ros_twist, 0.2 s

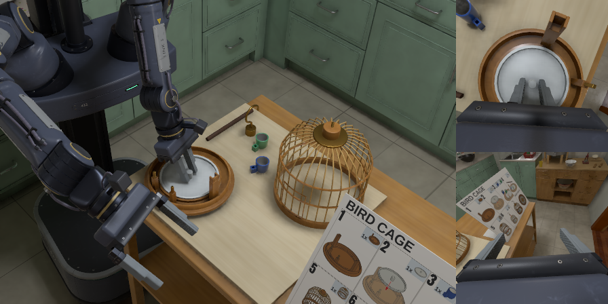R 827 -189 314, 75 43 -50, 50 -87 0, 110. L 474 55 53, 31 15 -94, 42 -91 0, 26. Base. Camera 1328 -454 1115, -57 42 -71, 57 82 3

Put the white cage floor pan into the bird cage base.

right_twist: {linear: {x: 0.000, y: 0.000, z: 0.000}, angular: {x: 0.00, y: 0.00, z: 0.00}}
right_gripper: {position: 0.110}
left_twist: {linear: {x: 0.000, y: 0.000, z: 0.000}, angular: {x: 0.00, y: 0.00, z: 0.00}}
left_gripper: {position: 0.036}
cmd_vel: {linear: {x: 0.000, y: 0.000}, angular: {z: 0.00}}
